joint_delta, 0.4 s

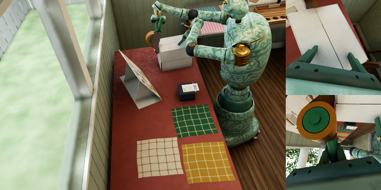R joints 92 19 -41 38 151 -125 130, 632 -132 339, -11 86 -50, -90 -30 -32, 22. L joints 94 -14 -84 88 85 -112 118, 461 -187 214, 57 -18 -80, -30 -95 0, 97. Torso joints 296. Base. Camera 361 1586 1353, 19 -69 -70, -98 -16 -11

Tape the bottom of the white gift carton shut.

R532471487419522456513490 L496500497496499503498501 B500500500
